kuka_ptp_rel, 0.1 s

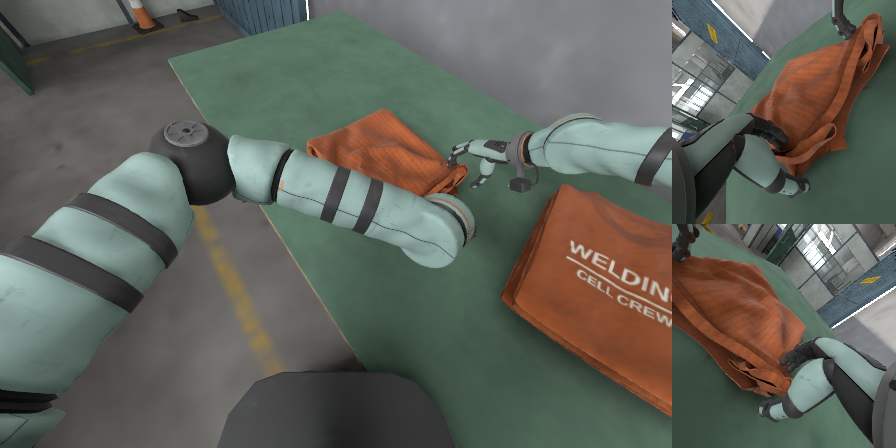R joints 86 83 -90 100 101 -25 6, 587 -285 45, 11 7 -99, 81 57 14, 54, tips 13 6 104, 18 73 105, 3 73 105. L joints 101 11 -86 95 93 -128 168, 464 -99 38, 12 4 -99, -95 -29 -13, 54, tips 12 -6 105, 18 -72 106, 3 -72 106. Torso joints 170. Base. Head 0 45. Camera 187 -2 470, 53 0 -85, 0 -100 0

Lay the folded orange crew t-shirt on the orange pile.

R: PTP_REL {A1 -0.18, A2 -0.47, A3 0.02, A4 -0.59, A5 0.93, A6 -0.62, A7 -0.51}
R: GRIP(54.0)
L: PTP_REL {A1 -0.34, A2 -0.12, A3 -0.16, A4 -0.30, A5 -0.58, A6 0.33, A7 -0.30}
L: GRIP(53.8)
